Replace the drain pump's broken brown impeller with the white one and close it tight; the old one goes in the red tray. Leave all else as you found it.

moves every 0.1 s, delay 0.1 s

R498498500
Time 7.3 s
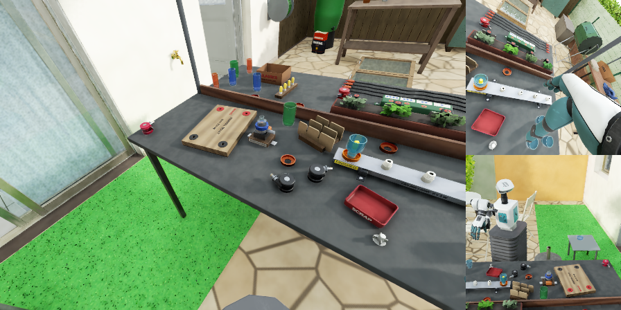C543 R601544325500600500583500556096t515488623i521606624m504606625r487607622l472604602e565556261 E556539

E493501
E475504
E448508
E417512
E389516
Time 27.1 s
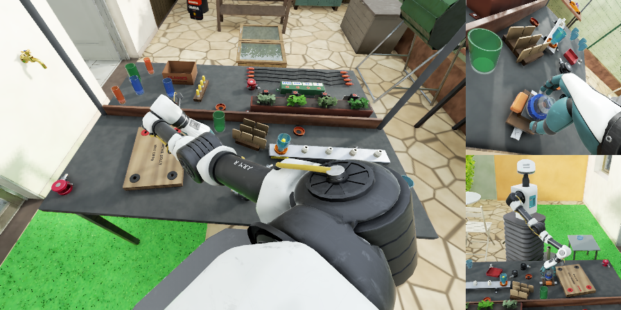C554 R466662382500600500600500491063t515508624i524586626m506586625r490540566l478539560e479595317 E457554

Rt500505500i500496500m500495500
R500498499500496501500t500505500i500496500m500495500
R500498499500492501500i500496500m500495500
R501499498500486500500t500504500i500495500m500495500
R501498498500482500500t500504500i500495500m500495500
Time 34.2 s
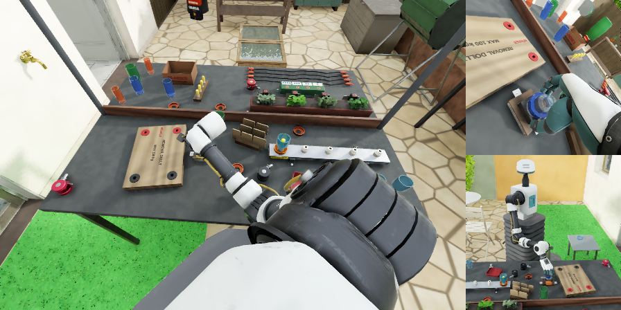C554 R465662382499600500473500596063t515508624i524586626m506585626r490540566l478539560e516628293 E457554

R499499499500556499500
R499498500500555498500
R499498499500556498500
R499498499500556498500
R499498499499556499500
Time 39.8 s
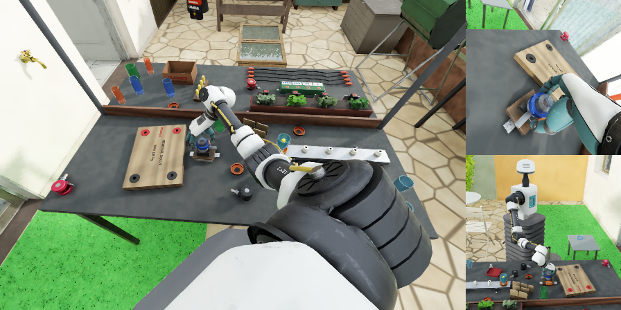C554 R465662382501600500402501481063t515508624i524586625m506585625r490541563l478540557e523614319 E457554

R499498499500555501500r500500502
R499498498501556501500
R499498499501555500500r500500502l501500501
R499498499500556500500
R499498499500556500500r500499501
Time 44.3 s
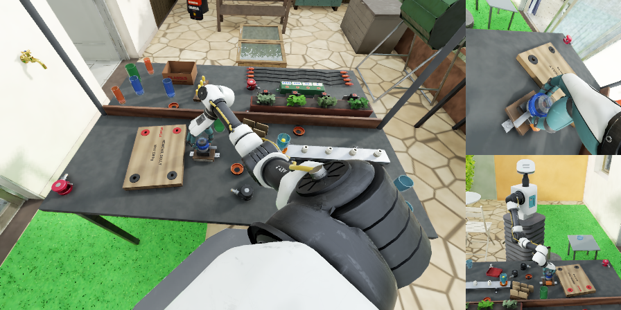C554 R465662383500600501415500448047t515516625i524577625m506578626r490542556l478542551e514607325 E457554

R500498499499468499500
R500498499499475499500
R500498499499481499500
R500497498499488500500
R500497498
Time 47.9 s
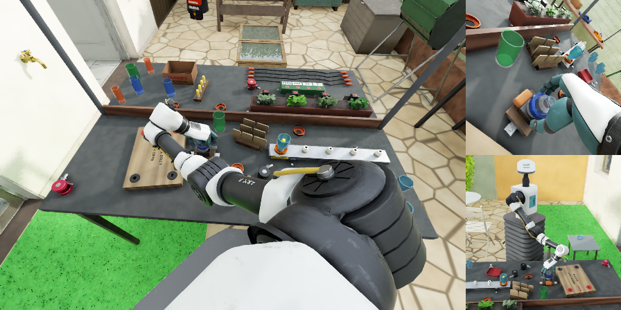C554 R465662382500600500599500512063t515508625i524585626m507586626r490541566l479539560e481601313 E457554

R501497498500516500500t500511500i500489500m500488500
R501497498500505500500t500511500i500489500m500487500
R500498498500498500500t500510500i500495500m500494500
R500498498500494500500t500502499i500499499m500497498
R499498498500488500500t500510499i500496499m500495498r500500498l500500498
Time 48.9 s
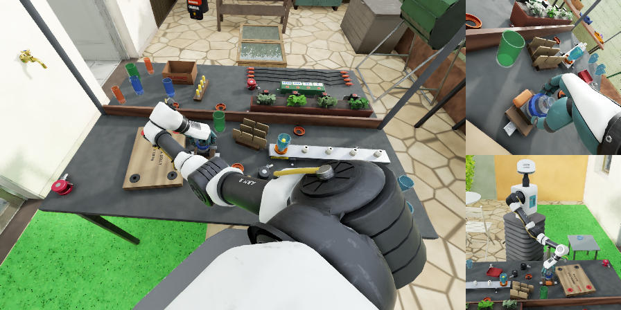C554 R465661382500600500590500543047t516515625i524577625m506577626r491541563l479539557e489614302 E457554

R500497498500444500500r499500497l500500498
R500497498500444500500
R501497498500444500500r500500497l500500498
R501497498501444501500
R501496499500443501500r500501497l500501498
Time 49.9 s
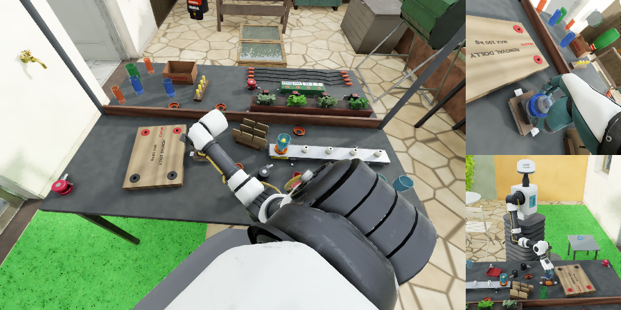C554 R465661382501600500437500578047t517515625i524577626m506577626r490541557l478541552e523627298 E457554

R501496500499444501500r499502499
R501496500499443501500
R501495500499443501500
R501495500499444500500
R501495500499449500500
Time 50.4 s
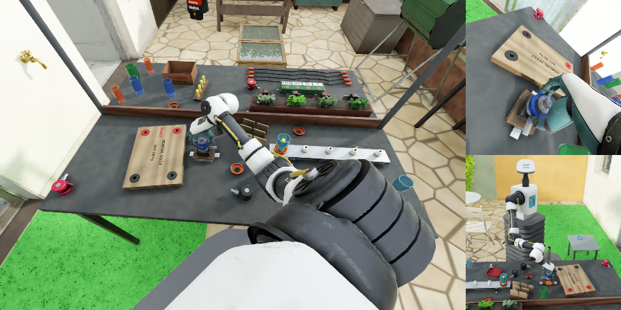C554 R465661382500600500401500485047t515515625i524577626m506577626r489543556l478542551e522613320 E457554

R500495500499455500500
R500495500499460501500
R500495500500466500500
R500494500500472500500
R500494499500481500500
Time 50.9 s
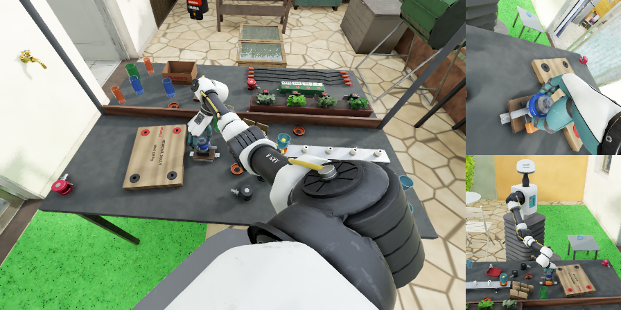C554 R465661382500600500434500425047t515516625i524577626m506577626r489543556l478542551e503596331 E457554

hold
hold
hold
Rt499511498i499493499m500493498
R500495499500502500500t500503500i500498500m500498500
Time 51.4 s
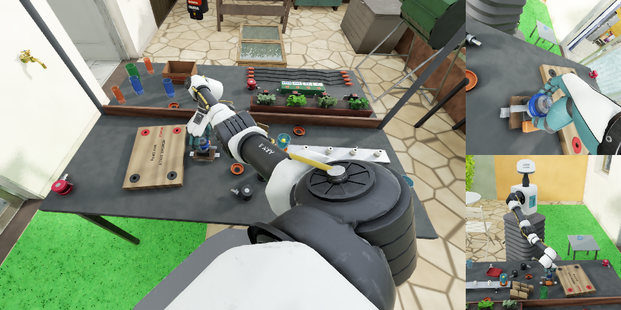C554 R465661382500600500444500417047t515515625i524577626m506577626r489543556l478542551e500592332 E457554

R499495499500505500500t500498500i500502500m500501500
R500495499499509500500t500496500i500504500m500503500
R500496499499516500500t500494500i500507500m500506500r500499501l500500501
R501497499499524499500t500493500i499508500m500508500r500498504l501498503
R501499498500533499500t500496500i500505500m500505500r500499503l501497504
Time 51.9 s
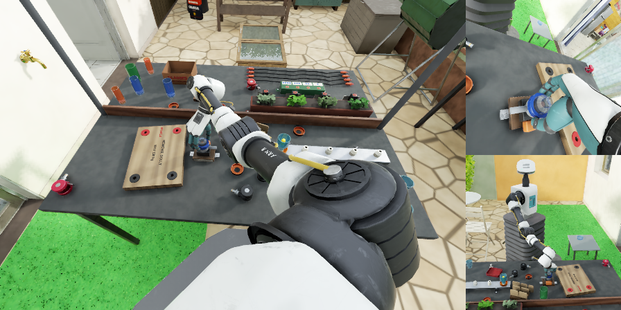C554 R465660382500600500431500427057t515511625i524583626m506582626r490543556l478542552e507601329 E457554

R500498497500539500500i500501500r500498506l500499503
R500498497500545501500r500500504l500500502
R500497498500551501500t500501500m500499500r500499503l501500502
R499498498500554501500r500500502l501500502
R499498498500555500500r500500502
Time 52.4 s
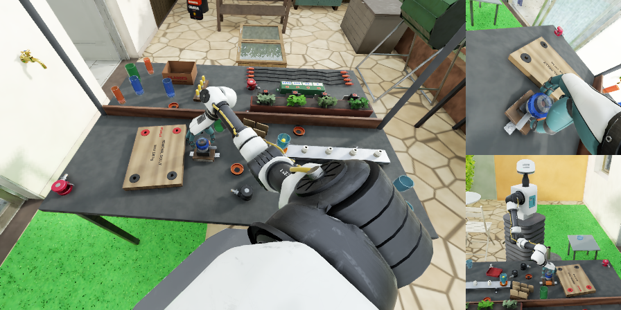C554 R465660382500600499400500492063t515508625i524586626m506586626r490541563l478539556e527617315 E457554

R499499498501555500500r500500502l500500502
R499499499501555500500r500500502
R499499499501556500500l500500502
R499498499500556500500
R499499499500556499500
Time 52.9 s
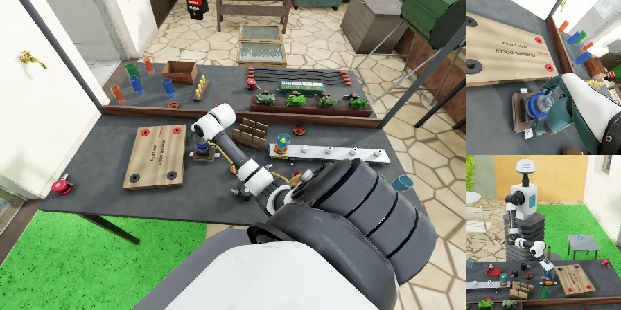C554 R465661382499600500435500576062t515508625i524586626m506585626r490541565l478539559e523627297 E457554

R499499500500556499500r500499501
R498499499500555499500
R499499499500556499500
R499499499500556498500
R499499499500556498500
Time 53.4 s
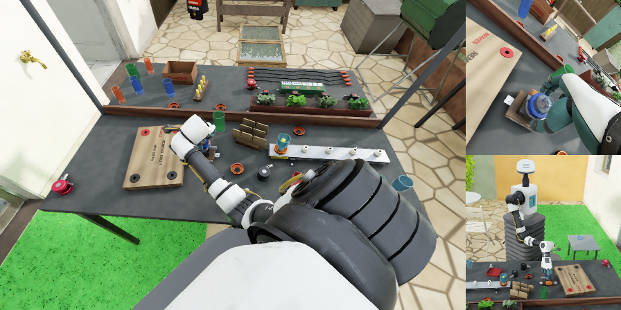C554 R465661382498600500522500597062t515508625i524586626m506585626r490540566l478539559e503625292 E457554

R499498499500556498500
R499498499499556499500
R499497499499554499500
R499497499500552499500
R500497498500546499500
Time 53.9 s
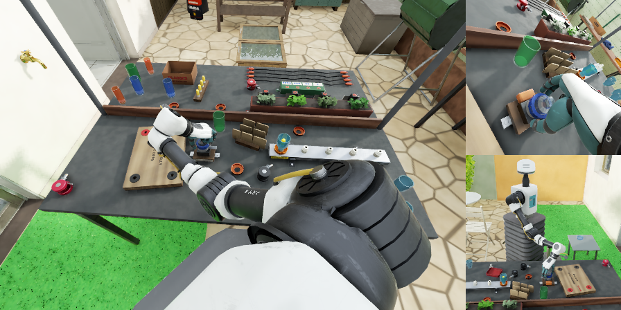C554 R465661383500600500592500540062t515508625i524586626m506585626r490540566l478539559e485610307 E457554

R500497498500538500500
R501497498500527500500t500508500i500493500m500491500
R501497499500514500500t500511500i500490500m500488500
R501498498500504500500t500511500i500489500m500488500
R500498498500498500500t500498499i500494499m500499499
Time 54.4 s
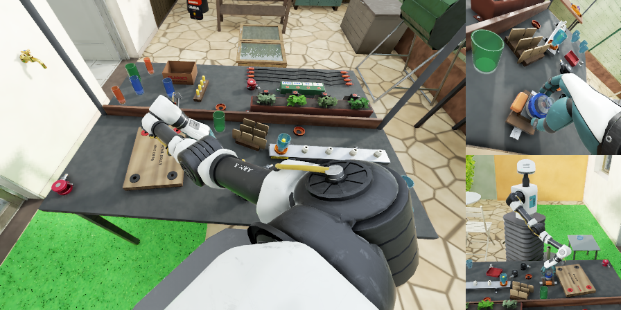C554 R466661382500600500600500493049t515514625i524578626m506578626r490540566l478539559e480596316 E457554

R500498498500494500500t500503499i499498499m500496498
R499498498500487500500t500511499i499496499m500494498r500501498l501500498
R499497499500478500500t500518498i499493499m500491498r500500497
R499497499500466500500t500518498i499492499m500491498l501501497
R500497499501456500500t500518497i499490498m500489497r500500497
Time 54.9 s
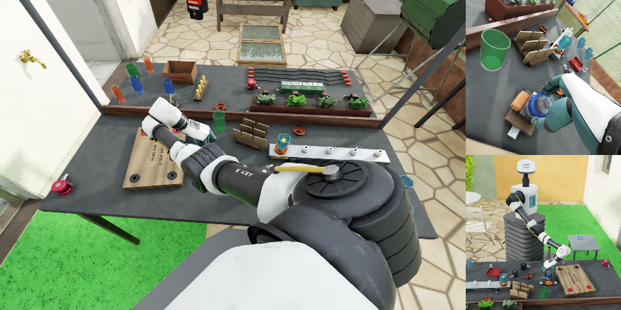C554 R465661382500600500599500514047t516515624i524577625m506577626r490540564l479540558e484606309 E457554

R500497498501449501500r500500497l501500498
R500497498500446500500i499490499r500500497l500500498
R500497499500444500500r500500497l500500498
R500497499501444500500
R500497498501444500500t499517497r500501497l500501498
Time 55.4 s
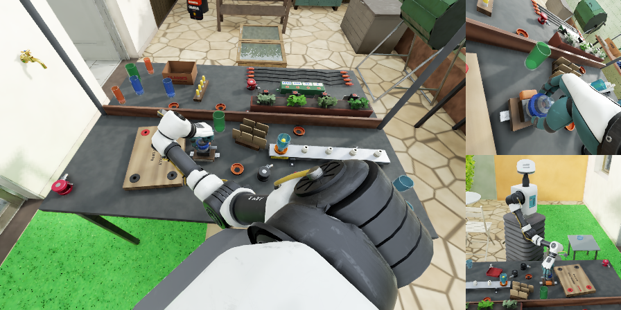C554 R465661382500600499552500585047t516515624i524577626m506577625r490540560l479540554e499624294 E457554

R500497499501443500500
R500496499500444500500
R500496499500444501500r500501498l500501498
R500496499500443501500
R501496499500443501500
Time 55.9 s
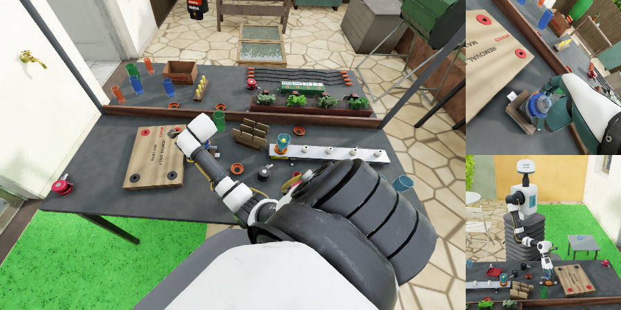C554 R465661382500600500461500592046t516515624i524577626m506577625r490541557l478542552e520628295 E457554

R500496499500443501500r500501499
R500496499499443501500
R501496499499443500500
R501496499499444501500
R501496499499444501500
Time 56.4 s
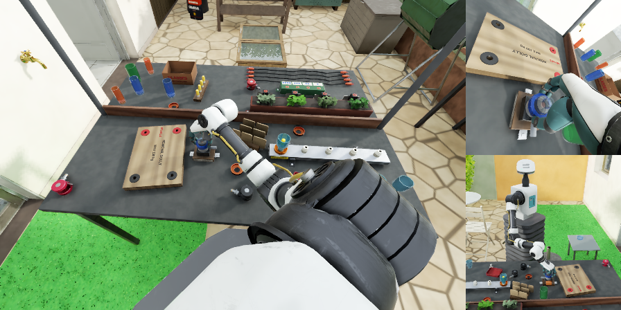C554 R465661382501600501402501520046t516516624i524577626m506577626r490542556l478542551e528619313 E457554

R501496499499444501500
R501495500499449500500
R500496499499455500500
R500496499499460500500
R501496499499466500500
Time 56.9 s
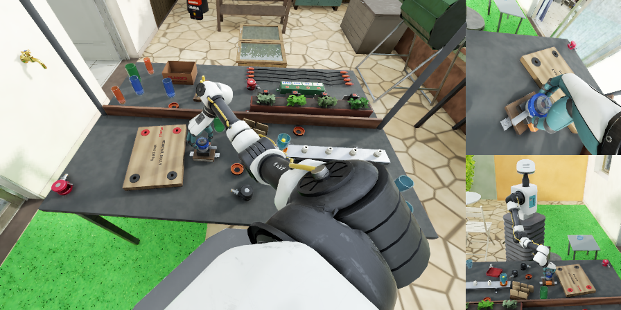C554 R465660382500600501420500440046t515516624i524577626m506577625r490542556l478542551e509603328 E457554

R501495499499473500500
R501495499499483500500
hold
hold
hold
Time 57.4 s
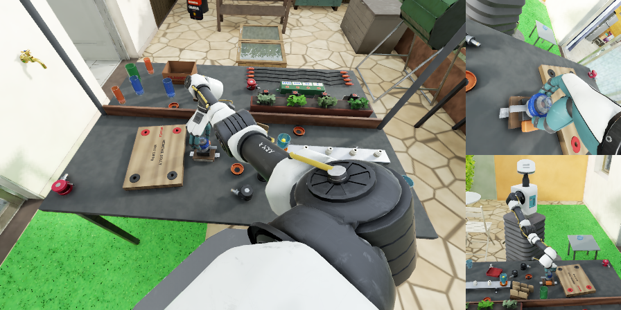C554 R465660382499600500444499417046t515516624i524577626m506577625r490542556l478542551e499591333 E457554

R500496498t499513498i499492499m500491498r500501500
R500497498500502499500t500505500i500497500m500497500
R500498498500505499500t501500500i500501500m500501500r500499500
R500498498500509500500t501498500i500504500m500503500r500499500
R501498498500517500500t500496500i500505500m500505500
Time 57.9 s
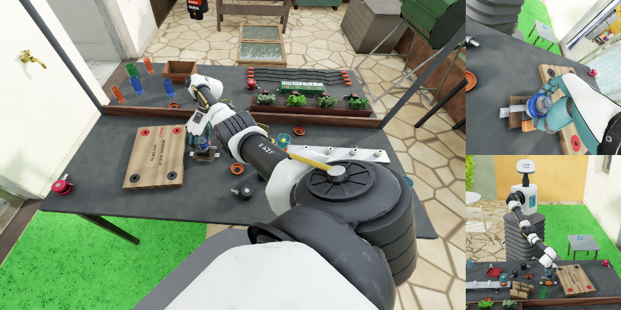C554 R465660382500600500440500420049t515514624i525578626m506578626r490542556l478542551e502595331 E457554

R501498497500525500500t500493500i499509500m500508500r500498502l500500502
R502499498500534500500t500495500i499506500m500506500r500499506l501498505
R500498497500541501500t500497500i499503500r500499505l501497505
R500498498500547501500m500500499r500500504l501498505
R499498498500552501500r500500502l500500503
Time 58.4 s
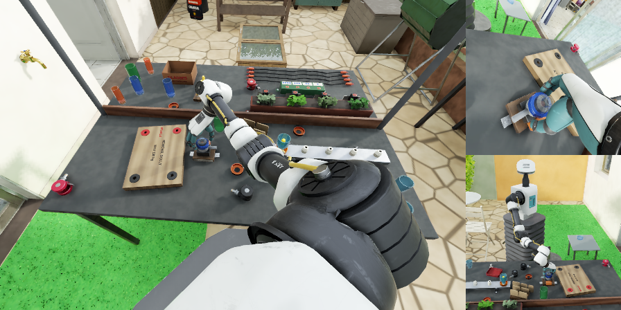C554 R465660382500600500408500461063t515508624i523586626m507586626r490540561l479540556e521612321 E457554

R499498498500554500500r500500502l500500502
R499498498500556500500i500499499r500500502l500500502
R499498498500557501500r500500502
R499499499501557501500r500500502
R499499499501557500500r500500502
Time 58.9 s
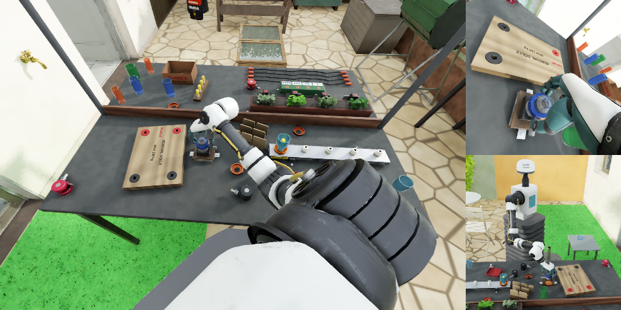C554 R465660382499600499414500550062t515508624i523585625m506585625r491540564l479539559e528625303 E457554

R499499499500558499500
R499499499500559499500
R499500500500560499500
R499499500500560499500
R499499499500560498500
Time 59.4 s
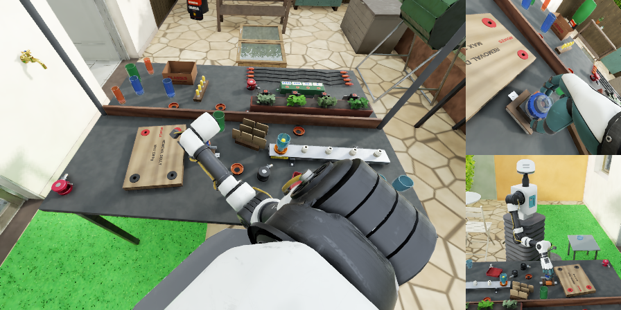C554 R465661382498600500495500600062t515508624i523585625m506585625r491540566l479539559e508627292 E457554

R499499499500557498500
R498498499500546498500
R499498499500533499500t500507500i500492500m500493500
R500497498500517499500t500512500i500487500m500488500
Rt500512500i500488500m500488500
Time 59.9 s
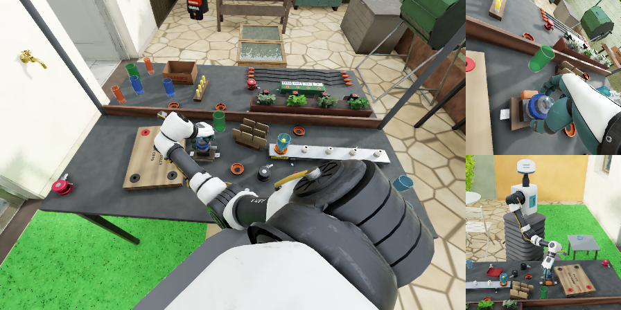C554 R466661382499600501566500575056t515511625i523581625m506582625r491540566l479539559e494620297 E457554

R500497498500498499500t500505500i500499500m500495500
R499498499500494500500i500499500m500500499
R499498498500488500500t500511499i499496500m500497499r499500498l500500498
R500498499500479500500t501517497i499491499m500493498r500500497
R501498499500465500500l501500497
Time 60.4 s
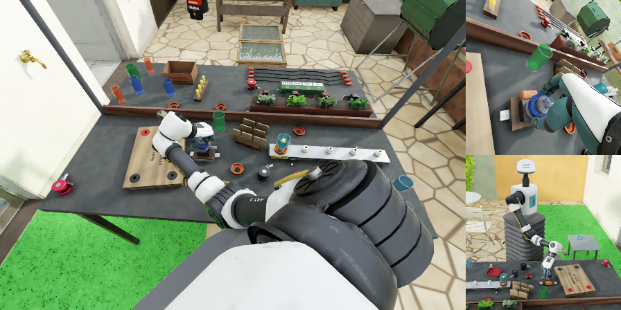C554 R465661382500600500559500581048t515515625i524578626m507578625r490540565l479540558e497622295 E457554

R501498499500453500500t501518497i499488498m499490498r500500497
R501497499500447500500r500500497l501501498
R500497499500444500500i499489498l500500498
R500497499500444500500m500491498r500500497l500500498
R500497499500445501500
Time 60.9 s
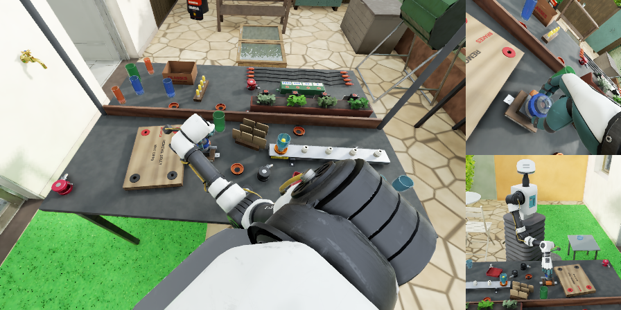C554 R465660383500600500481500598047t516515624i524577625m506577625r490540561l479540555e515628294 E457554

R500497499500445501500r500501497l500501498
R500497498500444501500
R500497499500444501500
R500497499500444501500r499501498l500501498
R500497499499445501500
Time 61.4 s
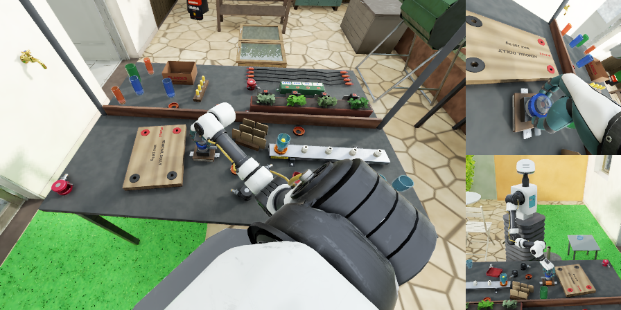C554 R465660382500600500409500542047t515515624i524577625m506577625r490541558l479541553e529622309 E457554

R499497499499447500500
R499496500499457501500r500502499
R499496499499470501500
R500497499500484500500
hold
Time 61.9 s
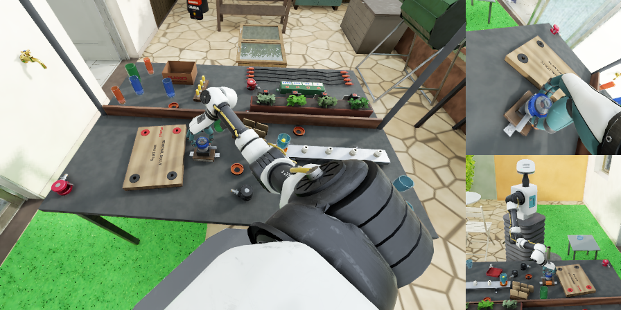C554 R465660382499600500404499472047t515515624i524577625m506577625r490543556l478542551e521612321 E457554

R501498498500499500500
hold
hold
Rt500517497
R500500499t500508499i499495499m500496499
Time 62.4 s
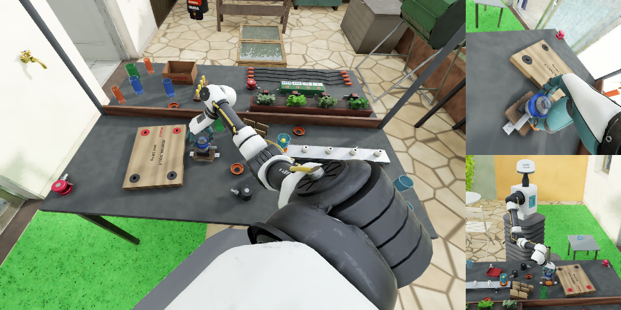C554 R465660382499600500405499470047t515515624i524576625m506576625r490543556l478542551e521612321 E457554

R500502499t500499500i500501500m500501500
Rt500498500i500503500m500503500
Rt500496500i500505500m500505500
R500495498500501500500t500493500i500509500m500509500r500498502l500499502
R500492498500502500500t500494500m500507500r500499504l500499503
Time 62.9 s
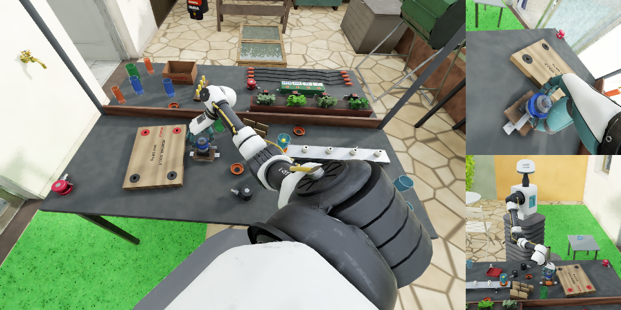C554 R465660382499600500404499470057t515510624i524582625m506582625r490543556l478541551e521612321 E457554

R500490499500503499500t500497500i500504500r500497505l501497504
R500489499500504499500r500499506l501499505
R500490499501504500500
R500490499501503500500t500506500i500494500m500494500r500500505l500500504
R500490499500503500500t500512500i500488500m500488500
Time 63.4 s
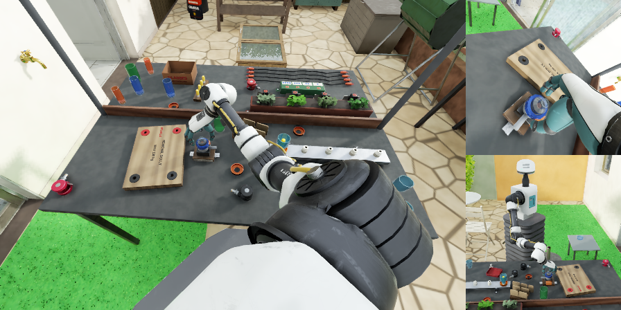C554 R465656382500600500403500476062t515508624i524585625m506585625r490540564l479539558e523613320 E457554

R500490499500503500500t500512500i500488500m500488500
R500494498t500511500i500488500m500488500
R500496498500501500500t500510500i500495500m500495500
Rt500502500i500495500m500495500
Rt500503500i500497500m500497500
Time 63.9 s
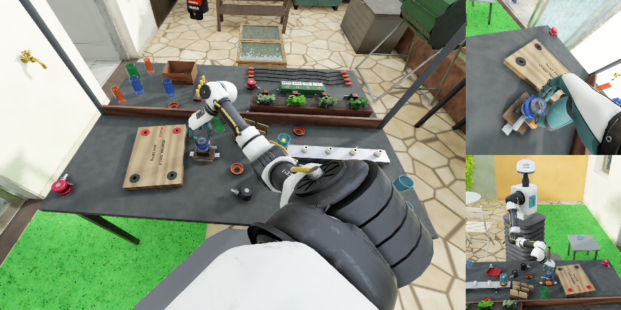C554 R465654382500600500402500479032t515524625i524571625m506571625r490540566l478539559e524613320 E457554

Rm500498500
Rt500501500
Rt500503500i500498500m500499500
R499499498t501510498i499495499m500495499r500500498l501500499
Rt500506500i500495500m500495500r500500501l501500500
Rt500505500i500495500m500496500r500500501
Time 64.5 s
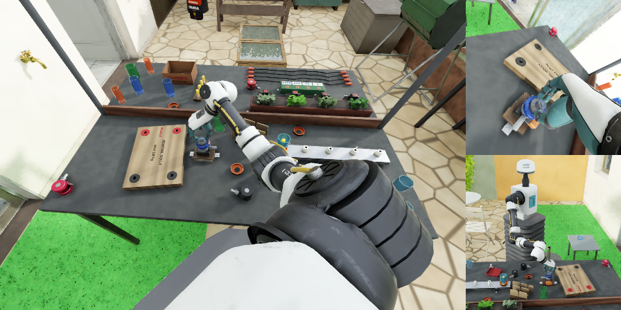C554 R465654382500600500402500479019t516531624i523564625m506565625r490540565l479539559e524613320 E457554

Rm500496501r500500501l500500501
Rt500503500i500495500m500496500
Rt500499500i500495500m500495500
Ri499500500m500495500
Ri500501500m500495500
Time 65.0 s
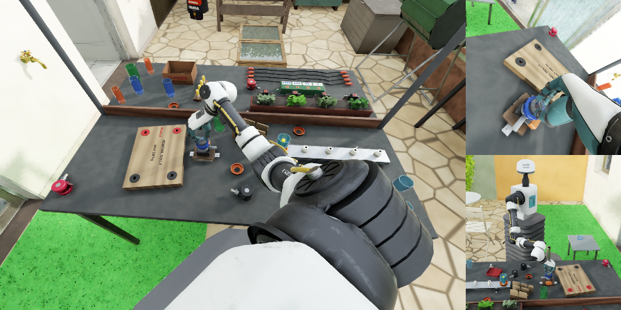C554 R465654382500600500402500479015t515530625i524560626m506559626r490540566l479539560e524613320 E457554

Rm501497500
Rt501510498i500494499m500498499r500500499l500500499
Rt501518494i499490497m500494496r500500497l500500497
Rt502524492i498487496m499491495l501500497
Rt502522492i498489496r500500497
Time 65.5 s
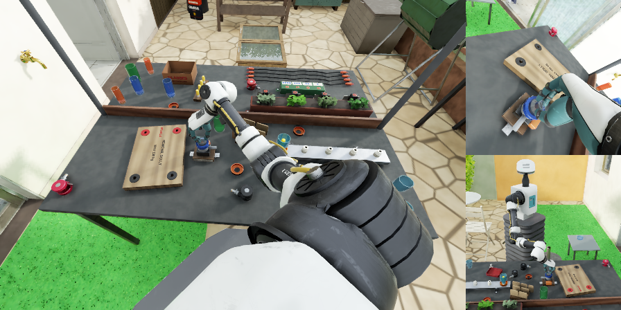C554 R465654382500600500402500479011t515532624i524559625m506558625r490540564l479539557e524613320 E457554

Rt502520493r500500497l501501497
Rt502515496i498492498m500493497r500500497
Ri498492497r500500497
Rr500500497l500500498
Rl500500498
R500498499r500501497l500500498
R500496499l500501498
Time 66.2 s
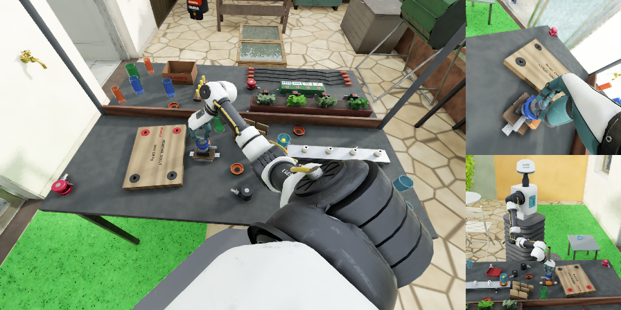C554 R465654382500600500402500479011t515532625i524559625m506558625r491540559l479540553e524613320 E457554

R500494499
R500493499
R500493498r499501499l500501499
R500493498
R500491499
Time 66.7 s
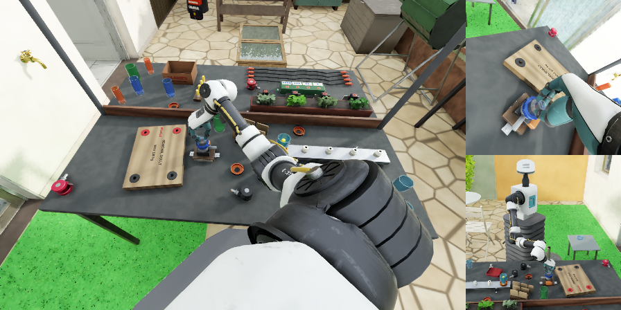C554 R465652382500600500402500479012t515532625i524559625m506558625r490541557l478541551e524613321 E457554

R500487499t502517494i498491497r500502499
R500482499t502519493i498490496m499491495
R500478498t502521493i497488496m499490495
R501484497t502516495i498490497m500492496
R500491499t501514495i498492497m500493497
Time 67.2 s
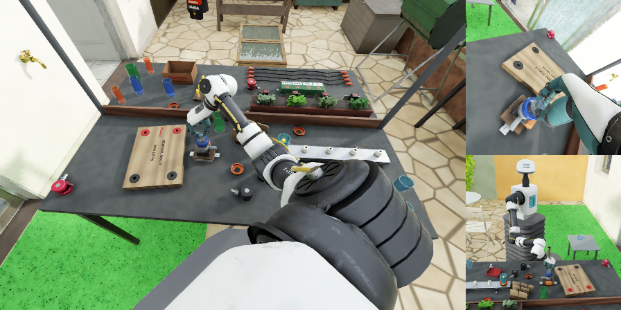C554 R465646382500600500402500479011t515533624i524559625m505557625r490543556l478542550e525612322 E457554

hold
hold
hold
hold
R501495489500502500500
